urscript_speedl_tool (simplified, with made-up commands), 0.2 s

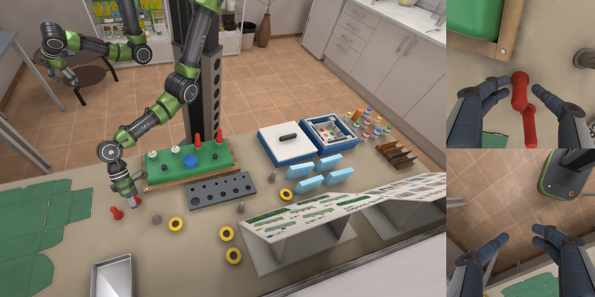R -712 602 855, 0 100 0, 99 0 -14, 37, tips 0 -28 146, 12 27 147, -12 26 147. L -322 778 362, 0 100 0, 47 0 -88, 36, tips 0 27 146, 12 -26 147, -12 -26 147. Base. Camera 814, 3 78 63, 100 -4 0

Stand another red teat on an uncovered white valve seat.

right: speedl(in_tool([0.000, 0.000, 0.000, 0.00, 0.00, 0.00]), a=5)
right: rq_move(179)
right: set_thumb([0.000, 0.000, 0.000])
right: set_index([0.000, 0.000, 0.000])
right: set_middle([0.000, 0.000, 0.000])
left: speedl(in_tool([0.002, 0.000, 0.009, 0.00, 0.00, 0.00]), a=5)
left: rq_move(203)
left: set_thumb([0.000, 0.000, 0.000])
left: set_index([0.000, 0.005, 0.000])
left: set_middle([0.000, 0.005, 0.000])
set_base([0.000, 0.000, 0.00])
